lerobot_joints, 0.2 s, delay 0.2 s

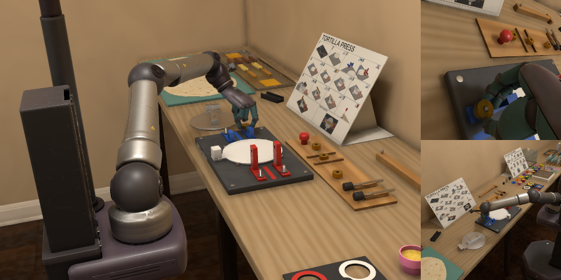R joints -74 63 -42 42 0 87 96, 472 482 47, 0 -1 -100, 69 -73 1, 16, tips 8 32 123, 24 64 125, 6 62 124, -10 42 56, -22 42 51. Torso joints 581. Base. Camera -15 -1066 682, 21 90 -39, 96 -26 -7
{"j1.pos": -74.2, "j2.pos": 63.2, "j3.pos": -42.3, "j4.pos": 42.5, "j5.pos": -0.3, "j6.pos": 87.3, "j7.pos": 96.4, "grip.pos": 17, "thumb_x.pos": 8.0, "thumb_y.pos": 31.9, "thumb_z.pos": 122.8, "index_x.pos": 23.6, "index_y.pos": 63.8, "index_z.pos": 125.3, "middle_x.pos": 5.7, "middle_y.pos": 61.8, "middle_z.pos": 124.1, "ring_x.pos": -9.9, "ring_y.pos": 41.9, "ring_z.pos": 56.0, "little_x.pos": -22.1, "little_y.pos": 41.7, "little_z.pos": 50.9, "t1.pos": 580.6, "forward.pos": 0.0, "left.pos": 0.0, "turn_left.pos": 0.0}

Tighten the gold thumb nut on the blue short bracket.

{"j1.pos": -74.5, "j2.pos": 63.2, "j3.pos": -42.5, "j4.pos": 42.7, "j5.pos": -0.5, "j6.pos": 87.5, "j7.pos": 96.5, "grip.pos": 2, "thumb_x.pos": 18.6, "thumb_y.pos": 36.0, "thumb_z.pos": 122.5, "index_x.pos": 22.7, "index_y.pos": 59.2, "index_z.pos": 124.2, "middle_x.pos": 5.5, "middle_y.pos": 62.4, "middle_z.pos": 124.1, "ring_x.pos": -9.9, "ring_y.pos": 43.2, "ring_z.pos": 55.9, "little_x.pos": -21.6, "little_y.pos": 41.2, "little_z.pos": 51.4, "t1.pos": 580.6, "forward.pos": 0.2, "left.pos": 0.3, "turn_left.pos": 0.0}
